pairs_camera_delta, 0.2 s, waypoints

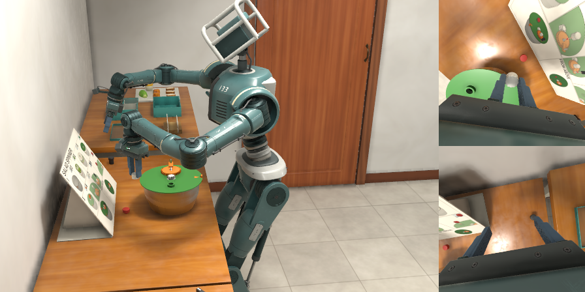R -490 -88 2233, -34 89 31, -17 -38 91, 90. L -311 99 1903, 0 92 38, -78 -24 58, 26. Base. Camera 1007, 0 -92 -39

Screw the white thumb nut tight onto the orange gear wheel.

R: position x=+0 y=+0 z=+0 | L: position x=+34 y=-33 z=+27 rotation rx=+0.2 ry=+0.1 rz=-0.3 grip=-26 | base forward=+0 left=+0 turn_left=+0.0
